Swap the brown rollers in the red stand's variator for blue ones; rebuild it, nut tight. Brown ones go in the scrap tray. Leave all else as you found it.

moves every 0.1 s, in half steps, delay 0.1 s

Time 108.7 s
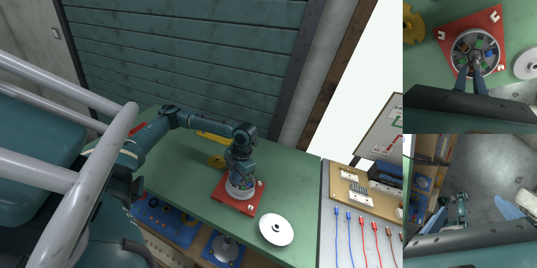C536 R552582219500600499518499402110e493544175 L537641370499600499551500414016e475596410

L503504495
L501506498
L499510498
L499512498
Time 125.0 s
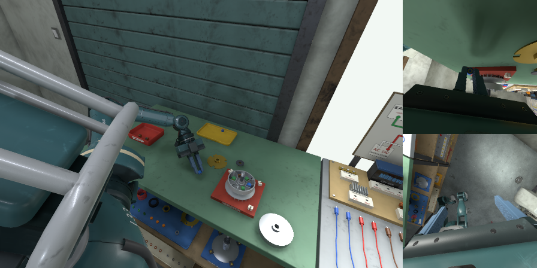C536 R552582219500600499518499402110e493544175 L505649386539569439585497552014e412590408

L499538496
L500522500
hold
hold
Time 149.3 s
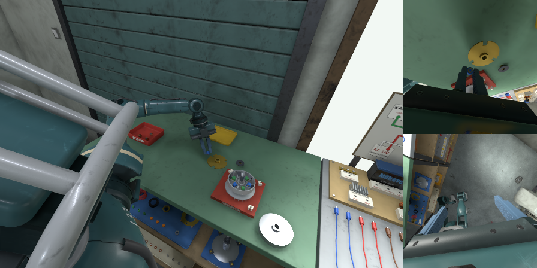C536 R552582219500600499518499402110e493544175 L513643410528590466594482528014e425594413

L474500428464484498500
L475504430466484498500
L475516432466482498500
L478530435466484498500
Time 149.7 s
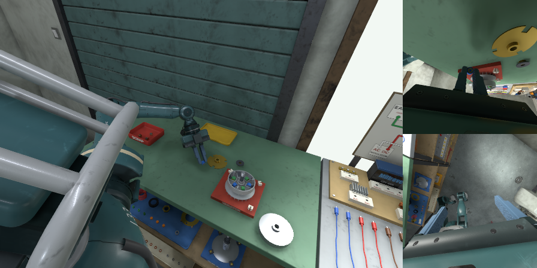C536 R552582219500600499518499402110e493544175 L508644395535578448589490544014e416592410

L484542453470486497500
L489550470474486497500e488510495
L493548485483492499500
L499538496
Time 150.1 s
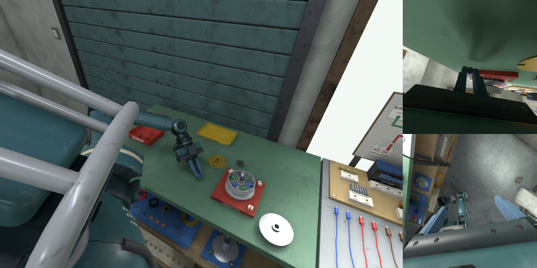C536 R552582219500600499518499402110e493544175 L504653385542565436584500555014e411592407

L500522500
hold
L498500501
hold
L500500500500500500513
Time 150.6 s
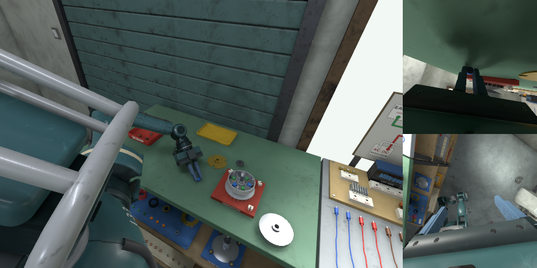C536 R552582219500600499518499402110e493544175 L504657385542564436584500555014e412593408

hold
hold
hold
L500498500
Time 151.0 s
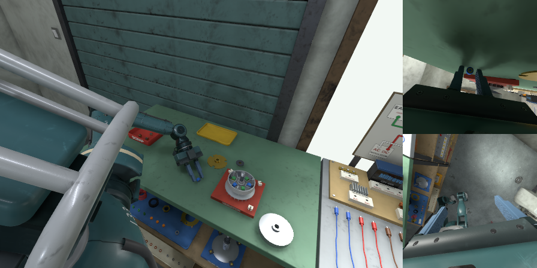C536 R552582219500600499518499402110e493544175 L504657385542564436583500555027e412593408

L500486500504506499500
L500476500508512498500
L499478498512516498500
L501486498514518498500
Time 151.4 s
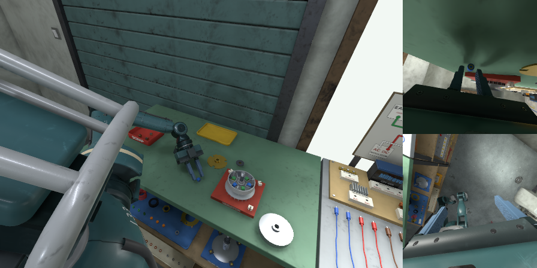C536 R552582219500600499518499402110e493544175 L504654385540565436586498551027e412593408

L499494498516524497500
L498498499518528497500
L498500499518530497500
L499498498520530496500
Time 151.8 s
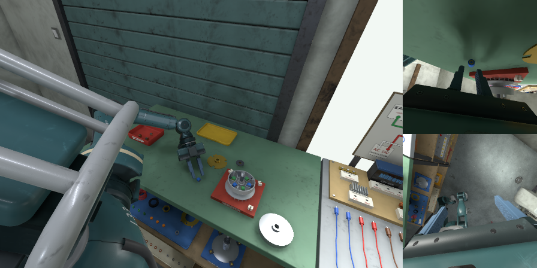C536 R552582219500600499518499402110e493544175 L504652385530572438593491535027e415593409

L499498498520530496500
L499498498520532496500
L498500499520530496500
L498500499520530496500
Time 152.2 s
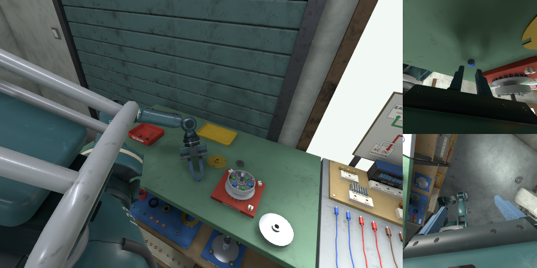C536 R552582219500600499518499402110e493544175 L504652385519580443598484510027e419593411

L499498498520530496500
L500498500520530498500
L500498500520530498500
L500498500520532496500
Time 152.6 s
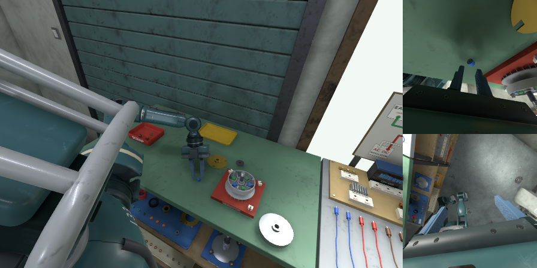C536 R552582219500600499518499402110e493544175 L503652385509588453597482485027e423594412

L500498500520532496500
L500498500520530496500
L500498500520530496500
L501498502520530496500
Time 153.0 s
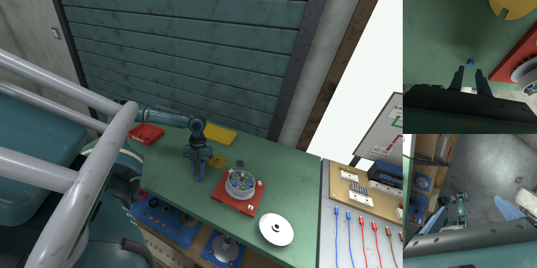C536 R552582219500600499518499402110e493544175 L503651385502594465590483460027e427594413

L502498501520530496500
L502498501520530496500
L502498499520530496500
L502496501520530496500
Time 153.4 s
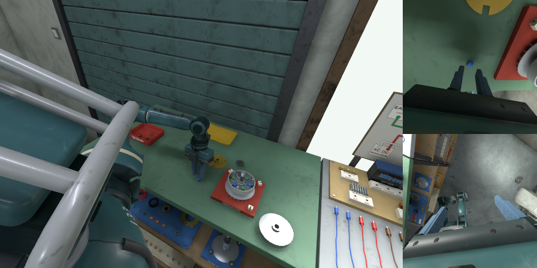C536 R552582219500600499518499402110e493544175 L503651385499598480578488438027e431595414

L501496502520530496500
L502498501520528496500
L502498501516522497500
L502498501510516499500
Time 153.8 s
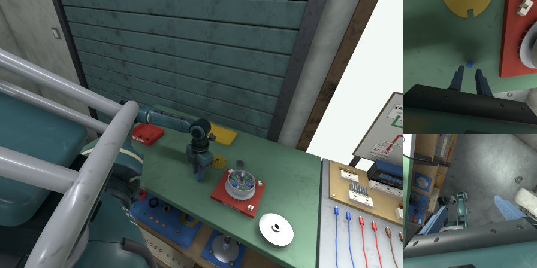C536 R552582219500600499518499402110e493544175 L504650385500600495561496421027e433596415

hold
L500500500502502499500
hold
hold
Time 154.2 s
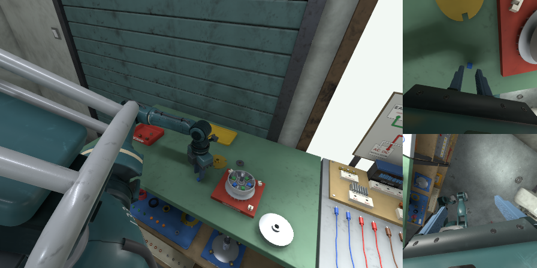C536 R552582219500600499518499402110e493544175 L504650385500600499555499417027e434596415

L500518500500502500496
L498534501
L498534501
L500526500
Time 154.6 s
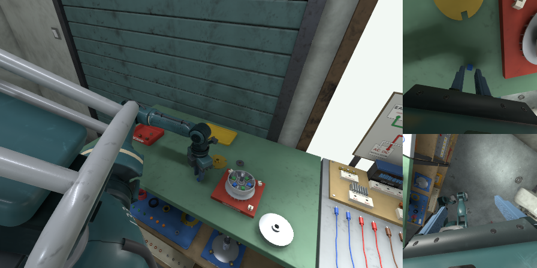C536 R552582219500600499518499402110e493544175 L504654385500600500555500416023e434596415

L500514500
hold
L500500500
L500500500500500500477
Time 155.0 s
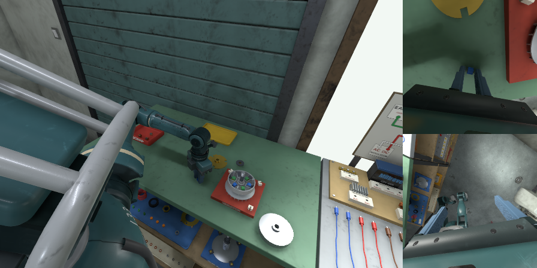C536 R552582219500600499518499402110e493544175 L504657386500600500555499416023e434596415

hold
hold
hold
hold
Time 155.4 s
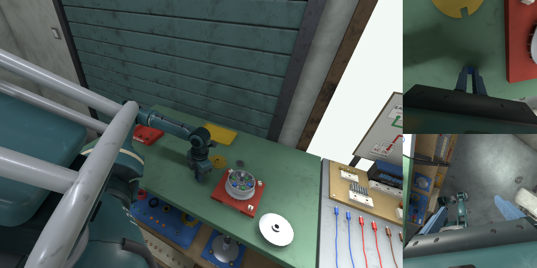C536 R552582219500600499518499402110e493544175 L504657385500600500555500416012e434596415

hold
L500480500
L502458499
L500448500
L500448500
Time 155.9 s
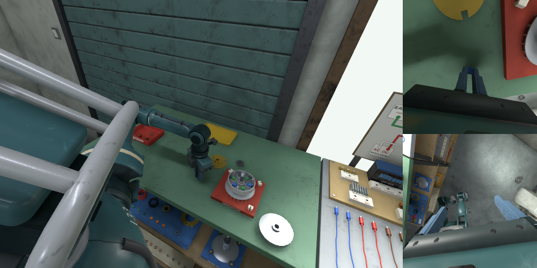C536 R552582219500600499518499402110e493544175 L504653385500600500555499416012e434596415

L502446499500488500500
L506442498498476501500
L512438498499470502500
L518436499501468502500
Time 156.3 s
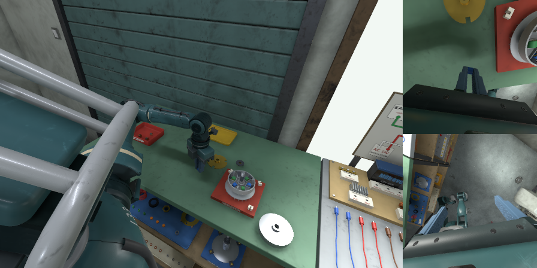C536 R552582219500600499518499402110e493544175 L505640385501600499562499421012e435595415

L528440496500466500500
L538448495500466500500
Re500502500 L553464495500466500500e565494501
L563480494500466500500
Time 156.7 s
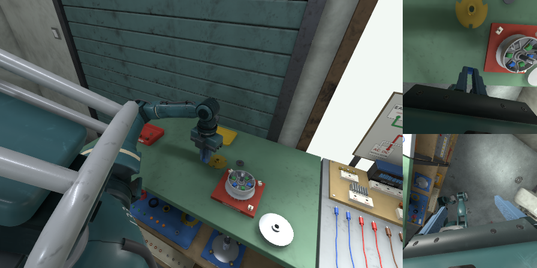C536 R552582219500600499518499402110e493544175 L510627385500600500579500439012e446596416

L567490492500466500500
L569498492500466500500
L569502492500466500500
L569502492500466500500
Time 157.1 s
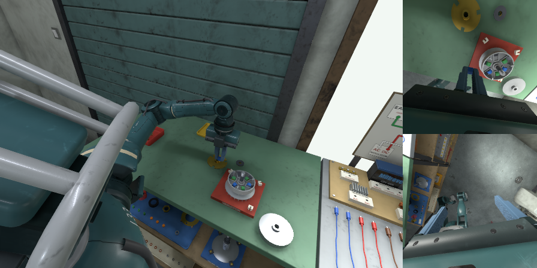C536 R552582219500600499518499402110e493544175 L525624383499600500592501462012e461595414

L569500492499468498500
L567504492501468498500
L553522495502468499500
L536540495500470500500e519506492
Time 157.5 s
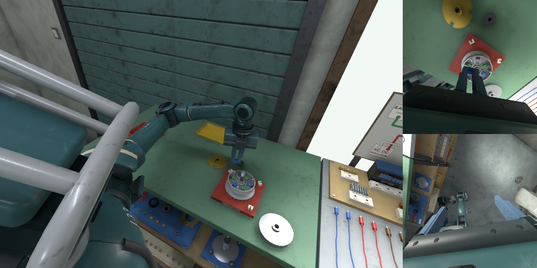C536 R552582219500600499518499402110e493544175 L540625381499600500599500486012e475595410

L518550499499482498500
L504546499
L498530501
L500508500500500500500
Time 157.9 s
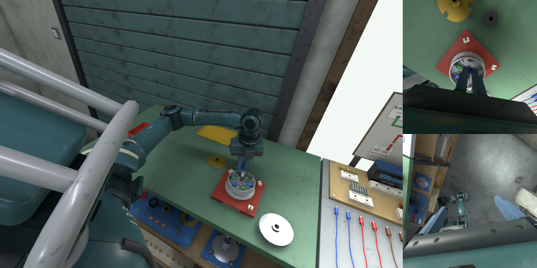C536 R552582219500600499518499402110e493544175 L544635380500600500600500501012e477597409

L500500500
hold
L500502500
L499514498
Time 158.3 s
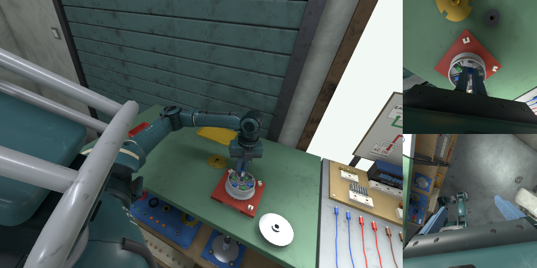C536 R552582219500600499518499402110e493544175 L544636380500600500600500501012e477597409

L499524498501500502500
L499526498
L500522500
L500520500
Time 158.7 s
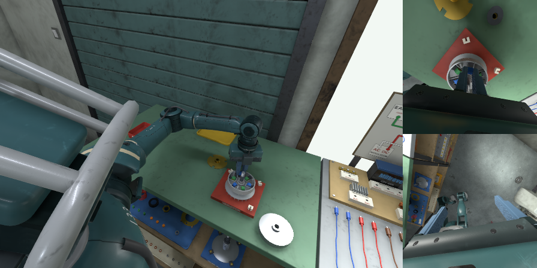C536 R552582219500600499518499402110e493544175 L544641380499600500600501501012e477599409

L500518500
L500512500
hold
hold
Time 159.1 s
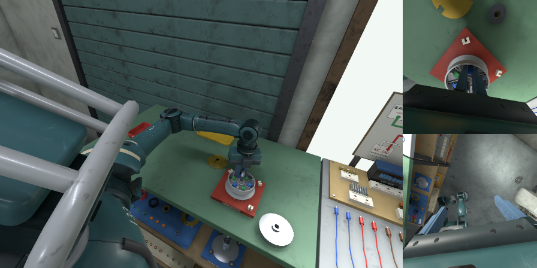C536 R552582219500600499518499402110e493544175 L544644380499600500600501501012e476600409

L500500500500500500510
L500500500500500500504
hold
L500500500
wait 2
L500498500
L500488500
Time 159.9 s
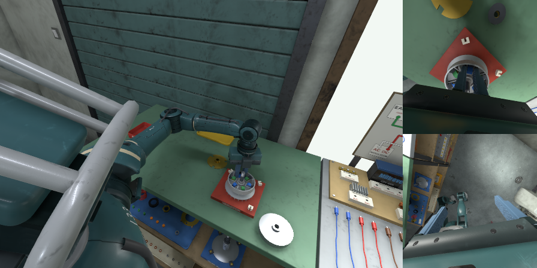C536 R552582219500600499518499402110e493544175 L545644380499600500600501501016e476600409

L500476500
L500464500
L500456500
L499450498
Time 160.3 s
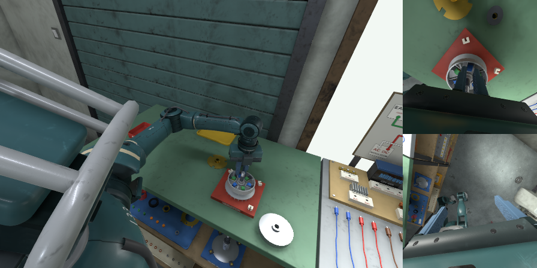C536 R552582219500600499518499402110e493544175 L545639380499600500600501501016e477599409

L499450502500498500522
L487458525500490500500
L472472552500482500500
L461488572500478500500
